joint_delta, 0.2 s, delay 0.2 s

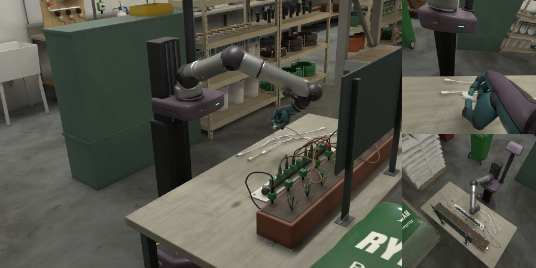R joints 11 68 46 65 -25 103 -112, 494 78 153, -20 -38 -90, -89 46 0, 1, tips 18 36 106, 19 57 108, 6 45 63, -10 43 56, -22 42 51. Torso joints 738. Base. Camera 1397 -1398 845, -62 68 -38, 75 66 -6

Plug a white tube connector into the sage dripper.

R506473526439618467638499t502513493i503487492m500500500r500500500l500500500 B500500500
